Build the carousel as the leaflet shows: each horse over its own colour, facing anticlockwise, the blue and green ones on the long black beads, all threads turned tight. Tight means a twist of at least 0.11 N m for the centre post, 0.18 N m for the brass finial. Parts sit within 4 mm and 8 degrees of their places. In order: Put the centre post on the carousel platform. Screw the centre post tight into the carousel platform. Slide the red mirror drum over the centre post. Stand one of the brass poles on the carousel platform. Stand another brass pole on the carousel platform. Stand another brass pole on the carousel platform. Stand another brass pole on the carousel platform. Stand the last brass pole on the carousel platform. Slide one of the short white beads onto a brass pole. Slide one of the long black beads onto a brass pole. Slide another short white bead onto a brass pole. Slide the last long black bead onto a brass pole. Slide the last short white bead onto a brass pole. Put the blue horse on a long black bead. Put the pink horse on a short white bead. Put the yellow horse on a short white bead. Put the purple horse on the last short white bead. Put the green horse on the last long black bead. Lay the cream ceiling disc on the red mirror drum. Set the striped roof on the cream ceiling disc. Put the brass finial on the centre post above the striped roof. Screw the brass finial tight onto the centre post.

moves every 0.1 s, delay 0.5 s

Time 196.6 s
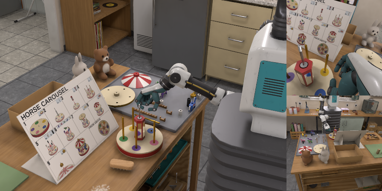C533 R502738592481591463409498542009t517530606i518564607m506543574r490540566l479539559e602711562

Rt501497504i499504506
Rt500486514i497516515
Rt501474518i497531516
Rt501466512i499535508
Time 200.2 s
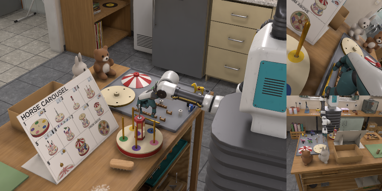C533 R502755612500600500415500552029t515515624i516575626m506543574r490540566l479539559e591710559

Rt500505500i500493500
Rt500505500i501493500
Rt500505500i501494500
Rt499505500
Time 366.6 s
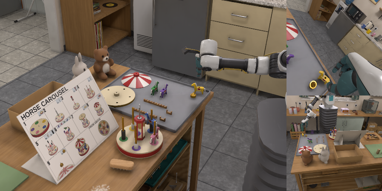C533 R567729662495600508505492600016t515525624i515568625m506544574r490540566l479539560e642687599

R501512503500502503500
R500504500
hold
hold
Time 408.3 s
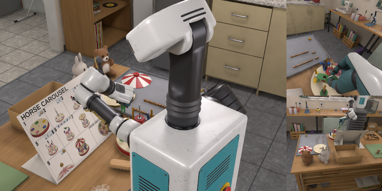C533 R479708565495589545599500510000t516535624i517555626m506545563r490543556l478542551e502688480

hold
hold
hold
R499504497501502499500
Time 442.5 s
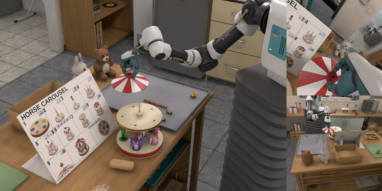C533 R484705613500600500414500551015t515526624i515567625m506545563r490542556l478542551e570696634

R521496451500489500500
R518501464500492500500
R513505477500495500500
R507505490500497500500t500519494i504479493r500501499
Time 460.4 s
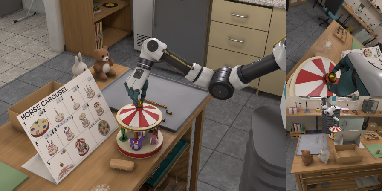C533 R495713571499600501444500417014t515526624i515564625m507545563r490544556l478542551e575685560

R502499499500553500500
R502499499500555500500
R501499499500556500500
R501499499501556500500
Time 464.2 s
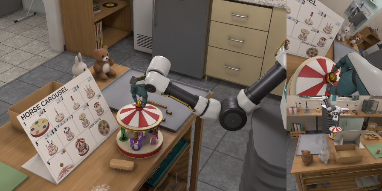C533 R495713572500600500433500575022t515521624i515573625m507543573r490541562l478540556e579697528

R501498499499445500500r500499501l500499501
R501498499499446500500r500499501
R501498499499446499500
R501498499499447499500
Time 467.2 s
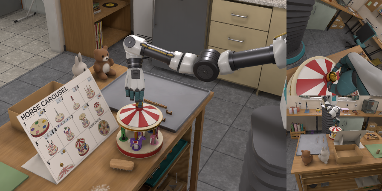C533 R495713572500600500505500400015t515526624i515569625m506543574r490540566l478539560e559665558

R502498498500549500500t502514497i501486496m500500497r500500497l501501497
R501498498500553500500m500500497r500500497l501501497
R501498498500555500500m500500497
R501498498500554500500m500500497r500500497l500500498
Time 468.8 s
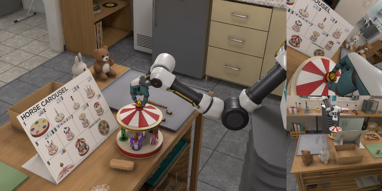C533 R495713571500600499436501577013t515528624i515567625m507544563r490541557l478541552e579697528

R501498499500553500500
R502497499500542500500
R502497499500528500500
R502497499500514500500
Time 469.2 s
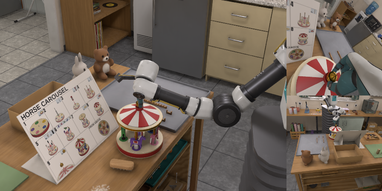C533 R495713571500600500496500600013t515528624i515567625m507545563r490542556l478542551e571691524

hold
hold
hold
R501498499t501508498i501493498
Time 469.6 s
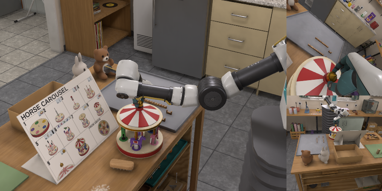C533 R495713571500600500556500583013t515528624i515567625m507545563r490542556l478542551e559675528

R501498500500499500500t500501500i500499500
R501498499500497500500t500498500i500502500
R501498499500492500500t500496500i500504500
R501499499500476500500t500494500i500506500m500499502r500499502l500499501
R501499499500460500500m500499506r500500504l500499504
R502499498501450500500t500497500i500502500m500498507r500499503l500499503
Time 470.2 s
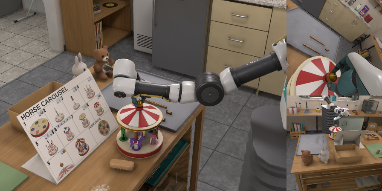C533 R495713571500600500563500578013t515528625i515567625m507545563r490542556l478542551e556672529

R501498498501447501500m500499507r500499506l501499505
R501498498500446500500m500500506
R501498499500446500500r500499504l500500503
R501498499501446500500r500500502l500500502
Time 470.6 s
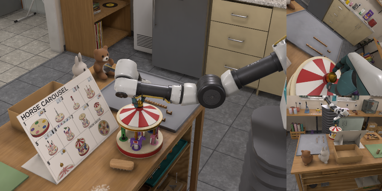C533 R495713572500600499544501590021t515522625i515572625m507545564r490542557l478541551e562680527

R501498499501446501500r500500502l501499502
R501498499500446501500l501500501
R501498499500446500500l500500501
R501498499500446500500t500501500l500500501
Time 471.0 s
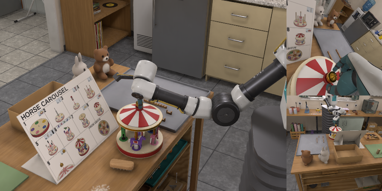C533 R495713571500600499483501599023t515520625i515573625m507543572r490540563l478540556e572691525

R501498499500446500500
R501498499500446500500
R501498499499445500500
R501499499499445499500
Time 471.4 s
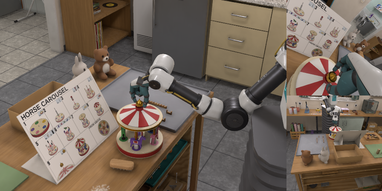C533 R495713572500600500421500561023t515520625i515573625m507544574r490540566l479539559e582699531

R501498499499446500500
R501498499499446500500
R501498499499447500500
R501497499500451500500
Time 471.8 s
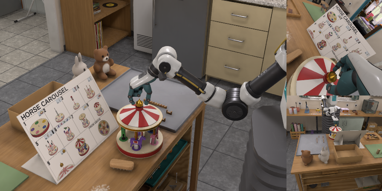C533 R495713572500600501400500492022t515521625i515573625m507544574r490540566l479539560e585698548

R501497498500456500500
R501497499500462500500
R501497499500470500500
R502497499500479500500
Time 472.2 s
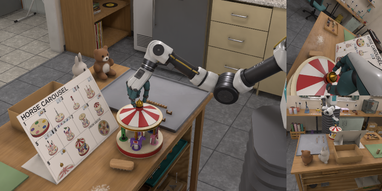C533 R495713572500600500432500427022t515521625i515573625m507544574r490540566l479539560e578688560

R502498498500489500500
hold
hold
Rt500502500
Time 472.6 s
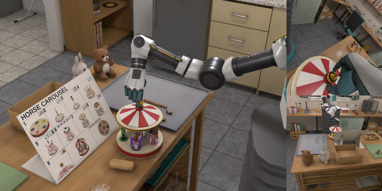C533 R495713572500600500487500401022t515521625i515573625m507544574r490540566l479539560e564671559

R502499499t500506500i500496500
hold
R502499499501501500500t500506500i500496500
Rt500505500i500496500
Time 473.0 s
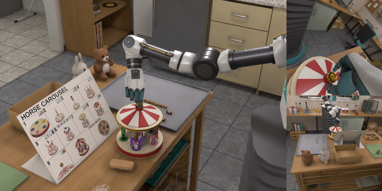C533 R495713572500600499507499400022t515521625i515573625m507544574r490540566l479539560e558663558

R502498498500502500500t500500499i500498500
R501498498500506500500t501505498i501495499l500500499
R501499499500516500500t501511497i501490498m500500497r500500497l500500497
R502498499500527500500t502516496i502487497l501500497
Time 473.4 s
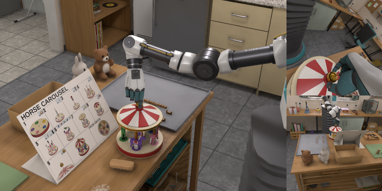C533 R495713572500600499506499400016t515526625i515570625m507544574r490540566l479539560e558663558

R502498498500534500500m500500497r500500497
R502498498500542500500i501487496m500500497r500500497l501501498
R501498498500549500500m500500497l501500498
R501498498500553500500m500500497r500500497l500500498
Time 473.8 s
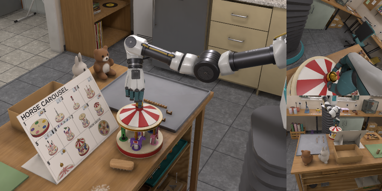C533 R495713572500600500500500400014t515527624i515568625m507544574r490540566l479539559e559665558

R501498498500554500500i502487497m500500497r500500497l500500498
R501498498500554500500
R500498498500554501500m500500497r500501497l500501498
R500498499500555500500
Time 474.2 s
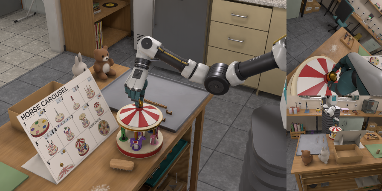C533 R495713572501600500452500412012t514529624i515568625m507544569r490540562l479540556e571680561

R500498499501555500500
R500498499501554499500m500501498r499501499l500501499
R500498499501554499500
R501498499501555499500
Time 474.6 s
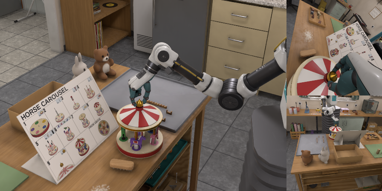C533 R495713572500600500406500467012t514529624i515568625m507544566r490540559l479540553e584694556

R501498499501554499500r500502499
R500498499501555500500
R500498499501555500500
R501498499501555500500
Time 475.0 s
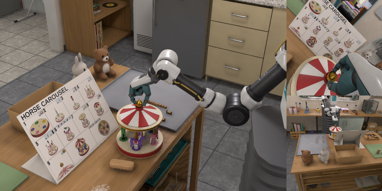C533 R495713572500600499408500540012t515529624i515568625m507544563r490541557l478541552e584700539

R501498500500554499500
R501498500500554500500
R501498500500553500500
R502497500501542500500
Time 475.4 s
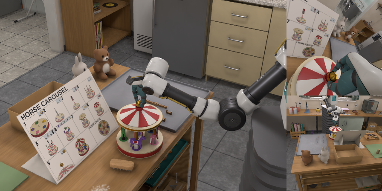C533 R495713571500600499468500595013t515528624i515567625m507545563r490543556l478541551e574693525

R502497500500528500500
R502498500500514500500
hold
hold
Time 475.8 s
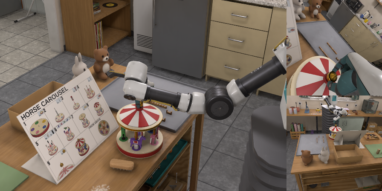C533 R495713571500600500532500595013t515528624i515567625m507545563r490543556l478541551e565684526

hold
Rt502509498i501494498
R501498500499499500500t500501500i500499500
R501498500499497500500t500498500i500502500
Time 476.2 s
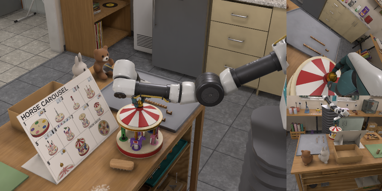C533 R495713571500600501562499578013t514528624i515567625m507545563r490543556l478541551e556672529

R501498500500492501500t500497500i500504500
R501499499500476501500t500495499i500506500m500499502r500499502l500500502
R501499498500460500500t501495499i500504500m500499506r500498504
R501499498500449500500t501497500r500497505l501498505
R501498498500446500500m500500506r500499506l500499503
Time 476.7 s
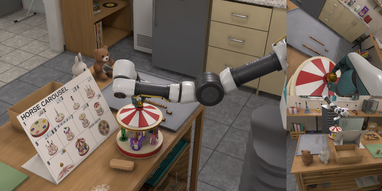C533 R495713571501600500563499578014t515527625i516567625m507545563r490543556l478541551e556671529

R502499498500445500500t500501500m499500506r500499504l501497504
R501499499500446500500t500501500r500500504l501499503
R501499499501446501500m500500503r500500502
R501498499501445501500r500500502
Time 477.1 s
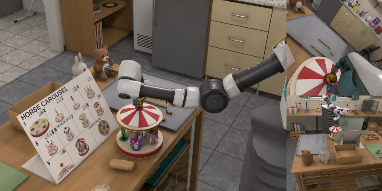C533 R495713572500600500537500593022t515521624i515572625m507544565r490542558l478541553e562680527

R501498499500445500500m500500501l500500501
R501498499500445500500
R501498499500446500500
R501498499500446500500
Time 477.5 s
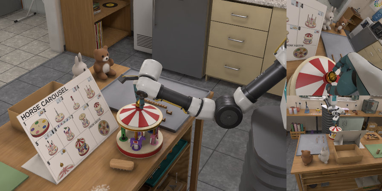C533 R495713572501600499466501594023t515520624i516572625m506543573r490540564l479538558e575694525

R501498499500446500500
R501498499499445500500
R501498499499445500500
R501498499499446500500
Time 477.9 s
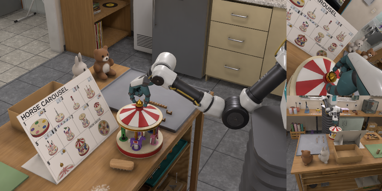C533 R495713572500600500411500546022t515521624i516573625m506543574r490540566l479539559e583700535

R501498499499446499500
R501498499499446499500
R501497499499451500500
R501497498500457500500
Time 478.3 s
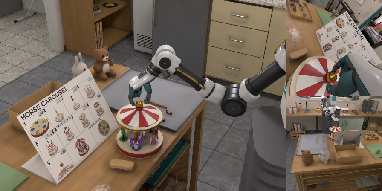C533 R495713572500600501404500473022t515521624i516573625m506543574r490540566l479539559e585696552

R501497499500462500500
R501498498500470500500
R502498499500479500500
R502498498501489500500
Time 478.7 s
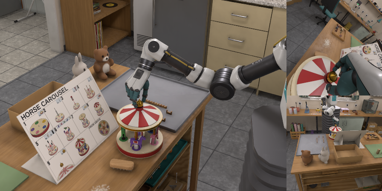C533 R495714572500600500447500415022t515521624i516573625m506543574r490540566l479539559e574684561

hold
R502498499
hold
hold
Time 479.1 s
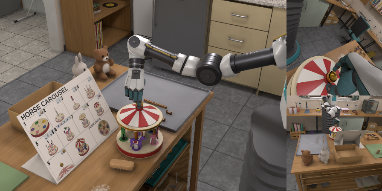C533 R495713572500600499500499400022t515521624i516573625m506543574r490540566l479539559e559664558

hold
R501498498t500505500i500497500
R501498497
R501498497500501501500i500496500
